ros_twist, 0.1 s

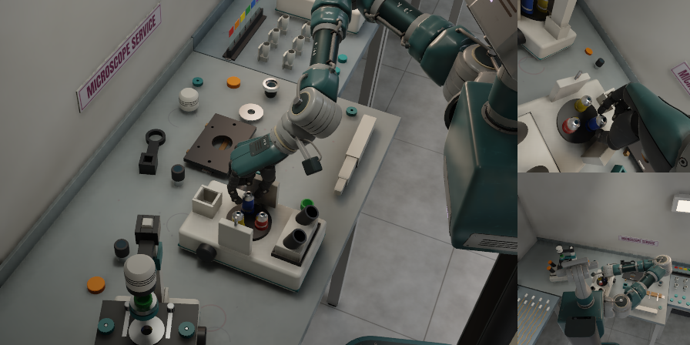R 440 -69 110, 3 1 -100, 98 21 3, 12, tips 9 28 124, 22 66 125, 6 45 70, -10 41 62, -21 41 56. Base. Camera 385 862 1186, 3 -68 -73, -99 -9 5

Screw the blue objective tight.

twist: {linear: {x: 0.000, y: 0.000, z: 0.000}, angular: {x: 0.00, y: 0.00, z: 0.00}}
gripper: {position: 0.002}
thumb: {thumb_x: 0.000, thumb_y: 0.027, thumb_z: -0.009}
index: {index_x: -0.005, index_y: -0.018, index_z: -0.009}
middle: {middle_x: 0.000, middle_y: 0.000, middle_z: 0.000}
ring: {ring_x: 0.000, ring_y: 0.000, ring_z: 0.000}
little: {little_x: 0.000, little_y: 0.000, little_z: 0.000}
cmd_vel: {linear: {x: 0.000, y: 0.000}, angular: {z: 0.00}}
